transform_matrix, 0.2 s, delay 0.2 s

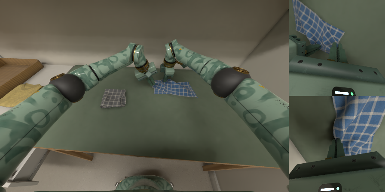R 695 -138 825, 9 2 -100, -100 -5 -9, 3. L 625 -49 856, 4 -43 -90, -12 89 -43, 5. Base. Head 0 50. Camera 195 0 1252, 64 0 -77, 0 -100 0
right matrix: 0.047 -0.995 0.087 0.695 -0.999 -0.046 0.019 -0.138 -0.015 -0.088 -0.996 0.825; gripper: 0.003
left matrix: -0.991 -0.125 0.040 0.625 -0.130 0.894 -0.429 -0.049 0.018 -0.431 -0.902 0.856; gripper: 0.005
base: 0.000 0.000 0.000
head: 0.000 0.874

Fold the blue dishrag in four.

right matrix: 0.049 -0.994 0.101 0.700 -0.999 -0.047 0.019 -0.137 -0.014 -0.102 -0.995 0.827; gripper: 0.018
left matrix: -0.991 -0.125 0.040 0.625 -0.130 0.894 -0.430 -0.049 0.017 -0.431 -0.902 0.856; gripper: 0.007
